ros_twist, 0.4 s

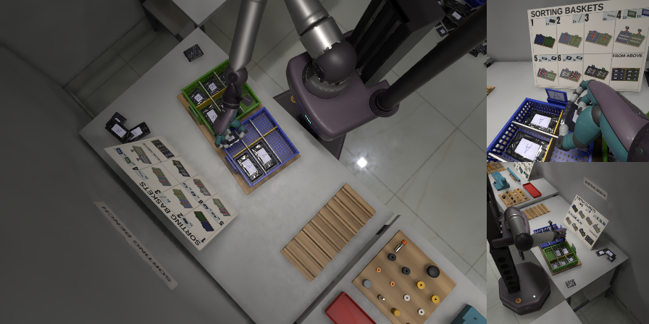R 386 25 873, -10 65 -75, 99 16 0, 30, tips 16 16 109, 16 77 108, 7 45 63, -10 43 57, -22 41 51. Base. Camera 473 262 1972, -7 -15 -99, -89 45 0

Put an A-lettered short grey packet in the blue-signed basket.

twist: {linear: {x: -0.001, y: 0.000, z: -0.087}, angular: {x: 0.00, y: 0.00, z: 0.00}}
gripper: {position: 0.015}
thumb: {thumb_x: 0.000, thumb_y: 0.000, thumb_z: 0.000}
index: {index_x: 0.000, index_y: 0.000, index_z: 0.000}
middle: {middle_x: 0.000, middle_y: 0.000, middle_z: 0.000}
ring: {ring_x: 0.000, ring_y: 0.000, ring_z: 0.000}
little: {little_x: 0.000, little_y: 0.000, little_z: 0.000}
cmd_vel: {linear: {x: 0.000, y: 0.000}, angular: {z: 0.000}}
